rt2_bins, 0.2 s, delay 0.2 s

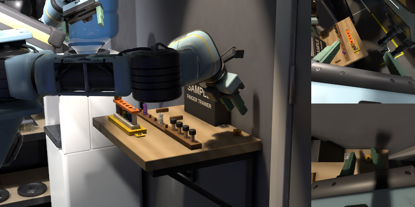R 643 -220 74, 59 17 -79, 26 -96 -1, 38. L 341 197 259, -16 -77 -61, -80 47 -38, 110. Camera -46 -1386 443, 35 90 -25, 93 -37 -2

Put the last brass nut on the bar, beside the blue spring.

0 128 128 125 128 128 128 167 128 128 128 128 128 128 0
